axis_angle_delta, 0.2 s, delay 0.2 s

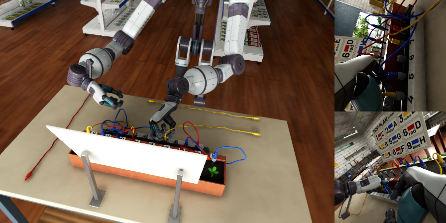R 771 -259 147, -32 85 -43, 94 35 0, 12, tips 24 35 133, 26 81 135, 9 54 93. L 899 -24 67, 54 38 -75, -69 71 -13, 1, tips 22 -39 133, 28 -65 136, 9 -56 79. Base. Camera 1589 101 861, -74 -13 -66, -21 98 4

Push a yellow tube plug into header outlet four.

right position: 0.0 0.0 0.1; rotation: -0.31 -0.95 0.09 0.1; gripper: 1.2; thumb: 0.0 0.0 0.0; index: 0.0 0.0 0.0; middle: 0.0 0.0 0.0
left position: 0.0 0.2 0.2; rotation: 0.92 -0.39 0.01 0.5; gripper: 0.0; thumb: 0.4 -1.6 -0.7; index: 0.2 1.6 -1.0; middle: 0.0 0.0 0.0
base: 0.0 0.0 0.0
